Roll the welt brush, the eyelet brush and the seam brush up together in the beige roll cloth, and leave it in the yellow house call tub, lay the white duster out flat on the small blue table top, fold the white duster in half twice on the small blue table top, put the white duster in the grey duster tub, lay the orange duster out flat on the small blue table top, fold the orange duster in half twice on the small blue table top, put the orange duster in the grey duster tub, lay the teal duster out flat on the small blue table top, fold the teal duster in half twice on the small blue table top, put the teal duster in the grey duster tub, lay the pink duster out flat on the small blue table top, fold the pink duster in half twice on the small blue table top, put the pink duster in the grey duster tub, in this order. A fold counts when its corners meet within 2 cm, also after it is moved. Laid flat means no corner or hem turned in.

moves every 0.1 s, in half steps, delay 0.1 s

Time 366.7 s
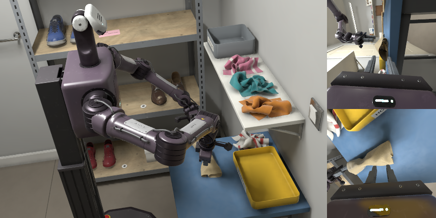C534 R522781558498595531469529410027e489688476 L520792619515500401515599502033e449728680

R495502489497534510500e500500500 L491494495501500490500
R495502491497534510500 L489496495501500490500
R497502492495534507500 L488496497501500490500
R497502492495534507500 L489496495501502490500
R495504491497536510500 L491496495501502490500
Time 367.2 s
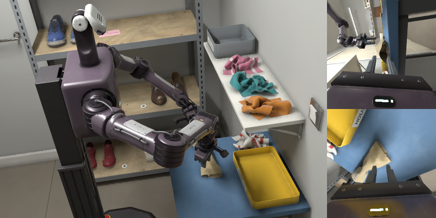C534 R521782556500596528438522424027e488689475 L518792618514500401524597503030e448727682

R495504491497536510500 L491496495501500490500
R497504492497534510500 L489496495501500490500
R495504491497534510503 L489496495501500490497
R493504489495534509500 L489496495501502490500
R495504491495534509500 L491496495503502488500
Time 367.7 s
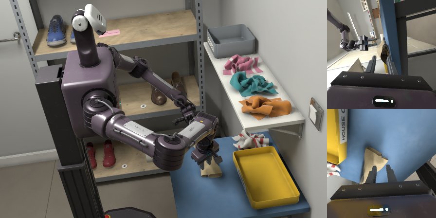C534 R520783553499597524415512449027e487692475 L515791617513499401533594504030e446727683

R497504492497534510500 L491496495503500488500
R495504491497534510500 L489496495501500490500
R495502493497532508500e504500504 L491496495501500492500
R495502493497528506500 L493496495501500492500
R497502494497522506500 L492498497501502494500
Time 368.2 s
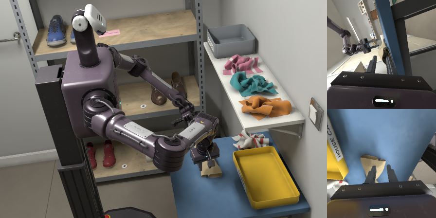C534 R520785552499598522403504478030e487692475 L513790616513500401542591505027e444726685

R496502496497518506500 L492498497501502494497
R496502498500512504500
R496500498500506502500 L496498498
hold
R498498500500502500500
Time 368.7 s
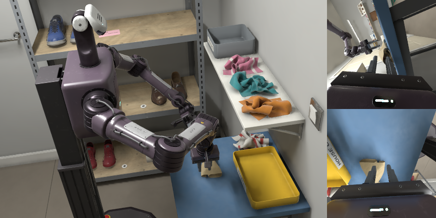C534 R519785551498598520401500488030e487693475 L512790615512500401544589505024e444726685

hold
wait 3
L500500500
hold
hold
hold
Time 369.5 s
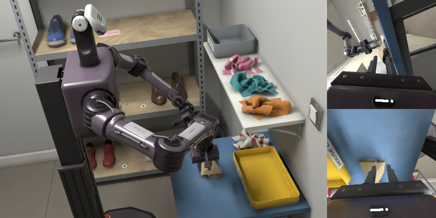C534 R519785551498598521401500488030e487693475 L513791616512500401544589505024e445726685

R496506504 L499498494500500498500
R493516509500500500497 L499498488
R490524513 L500498482
R490530513 L500496480
R493530509 L501496478
R495524507 L500498480
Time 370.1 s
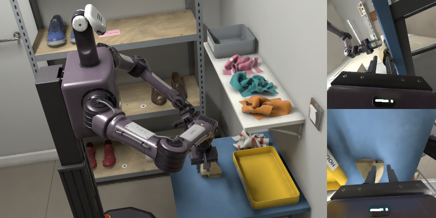C534 R518791554497598520401500488027e489697478 L513790612512500401545589505024e445727684

R495522505 L500498480
R498522504 L500498480
R498516504 L500498484
R498510502 L499498490
L499498494
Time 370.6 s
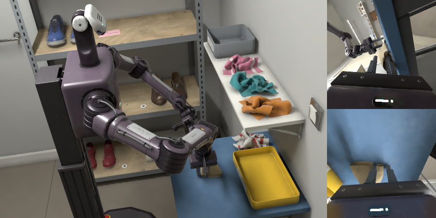C534 R517797556497598520401500488027e489700480 L514790607512500401545589505024e446728683

hold
hold
hold
R498500500500498500494 L500500500500500498495
R498500500502498500487 L500502500500500498490
L500502500
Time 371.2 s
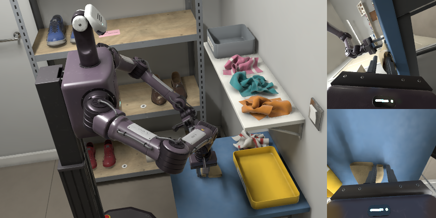C534 R517797556497598521401500488027e489700480 L514790606512500401546589505024e446728683

R498500498500500498477 L500502500500500500476
L500502500
hold
L498500500
hold
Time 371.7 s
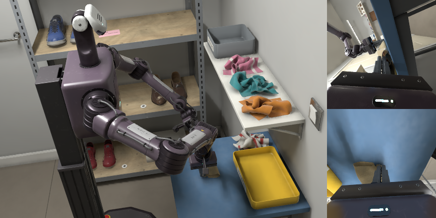C534 R517798555498598521401501487002e489700479 L514791607512500401546589505002e446728682

hold
hold
hold
R496490500 L496492500
R492480497 L494484499
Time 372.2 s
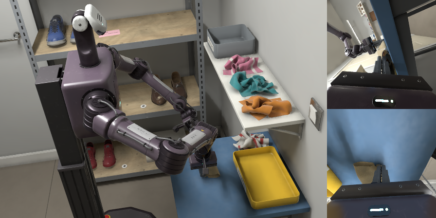C534 R517797555498598521401500488002e489700479 L514791607512500401546589505002e446728682

R490472497500502502500 L494478501
R488466497 L494474501500502502500
R492464497 L496474502
R500464498498500498500e502478496 L502476500500500502500
R508462499500500496500 L506476501500500504500
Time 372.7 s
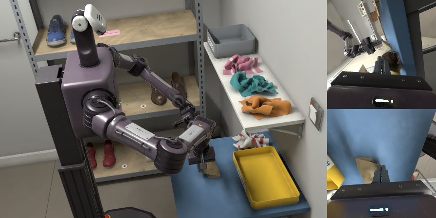C534 R516788555498598521401500489002e488695477 L514785607511500401544590505002e444725686

R512460499501500494500 L510476503499500506500
R516458500501500494500 L514476504499500508500
R522460501501500492500 L518478504499500510500
R524464501501500490500 L520480502499500512500
R526468501501500488500 L522482503499500512500
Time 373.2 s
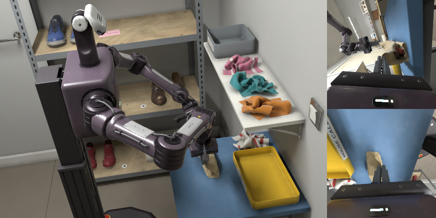C534 R521778555505598521401507489002e488691475 L518779608511500401537593504002e445724687

R528474501501500488500 L522488503499500512500
R530482502501500488500 L522492503499500512500
R538488502502500486500 L524496503498500514500
R544490503502500484500 L528500503498500516500
R548490506502500482500 L528502503498500518500
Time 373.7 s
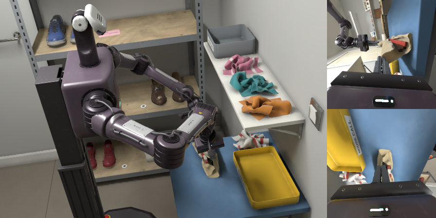C534 R532773556517596523403520489002e488689475 L526778609511500401524597503002e450724683

R548492506502500482500e505496507 L528500503498500516500
R538494502502500486500e505494507 L522500503501500512500
R526496501501500490500 L514498502501500508500
R510498501501500494500 L504498500
L498498500500500502500
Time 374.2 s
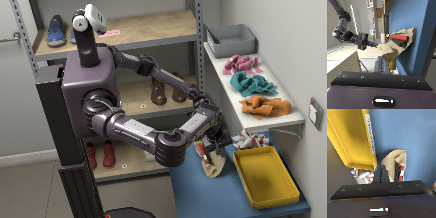C534 R541772557527593524405530489002e489689476 L531778610511500401514599502002e455724680

hold
hold
hold
hold
hold
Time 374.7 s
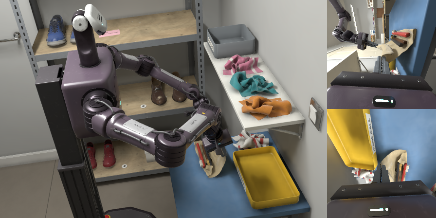C534 R541772557527593524405531489002e489689476 L531778610511500401513599502002e455724679

hold
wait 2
R506504499502500496500 L506504501504496500500
R514508500503500494500 L516510502508494501500
R520514500505500493500 L526516503512490501500
R526516503505498489500 L532520504516488502500
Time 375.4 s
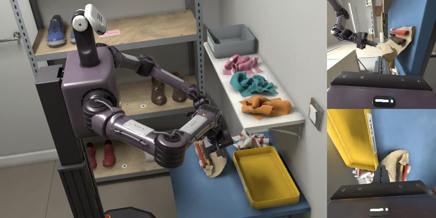C534 R543773557530592525406533489002e488690475 L534780610514504401513599506002e456724679

R524516503505498489500 L530522502516490502500
R518516500505500493500 L526520501514490502500
R514514500505500495500 L522524503512490503500
R512514501505498495500 L518528504512490503500
R510512501503498494500 L516530502510492503500
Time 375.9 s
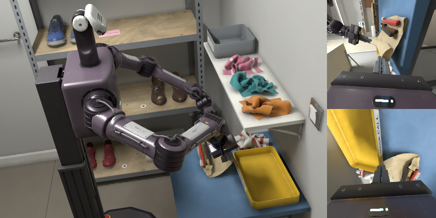C534 R549778558536588530409541490002e487693475 L542787611523518404509598520002e458724677

R508510501503498494500 L514528502508492503500
R506508503 L510520501506494501500
R502506500502500498500 L504514500506496501500
L502506500
hold
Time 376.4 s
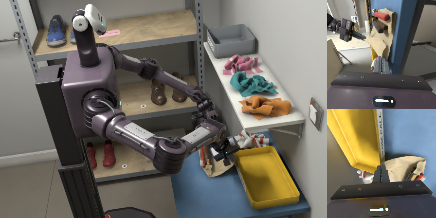C534 R551781558538587532411544490002e487695475 L545793612528524407506596527002e459726674

hold
R500498500
L496498500500500500510
L496498500500500500505
L496496500500500500508
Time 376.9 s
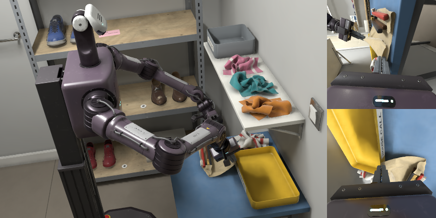C534 R552781558538586532411544490002e487695475 L545793612528524407506596527002e459726674

hold
L498496500500500500504
hold
hold
hold
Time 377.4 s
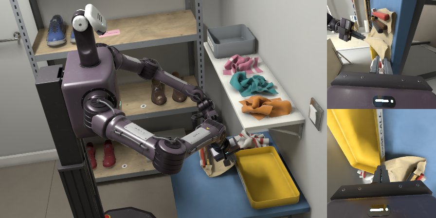C534 R552781558538586532411544490002e487695475 L545793612528524407506596527013e459725674

L496496502
L493496509
L492494519
L491490529
L488486531
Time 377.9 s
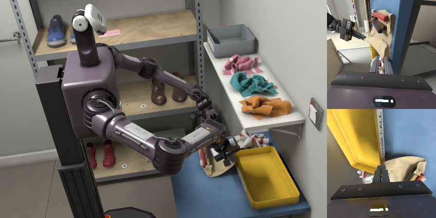C534 R551781558538586532411544490002e487695475 L544792616528524407506596527013e458724676

L485486520502502498500e494484519
L483488508507502495503
L478488501513504489500
L474488499518508484500
L472488499523510479500
